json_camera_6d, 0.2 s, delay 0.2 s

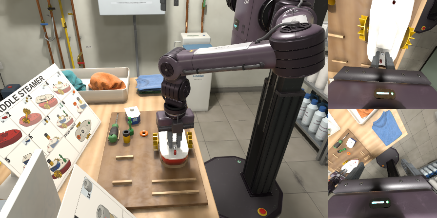R 26 -440 1029, 0 85 53, 47 -47 75, 110. L 35 115 806, 0 84 54, 98 -10 15, 16. Base. Camera 615, 0 -85 -53
{"right": {"position": [0.026, -0.440, 1.029], "rotation": [-0.883, -0.247, 0.398, 0.469, -0.473, 0.746], "gripper": 0.110}, "left": {"position": [0.035, 0.115, 0.806], "rotation": [-0.175, -0.529, 0.830, 0.985, -0.096, 0.146], "gripper": 0.016}, "base": [0.000, 0.000, 0.000]}

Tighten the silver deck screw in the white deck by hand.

{"right": {"position": [0.026, -0.439, 1.029], "rotation": [-0.883, -0.248, 0.398, 0.469, -0.473, 0.746], "gripper": 0.110}, "left": {"position": [0.035, 0.120, 0.810], "rotation": [-0.455, -0.475, 0.753, 0.890, -0.244, 0.384], "gripper": 0.016}, "base": [0.000, 0.000, 0.000]}
